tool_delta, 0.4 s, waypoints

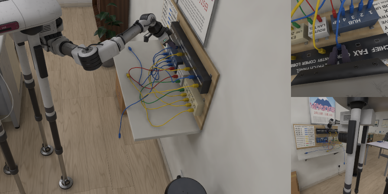R 226 917 1377, 68 71 17, -23 -1 97, 14. Base. Camera 1988, 6 69 72, 100 -8 0

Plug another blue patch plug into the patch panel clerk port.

R492500509500499500486
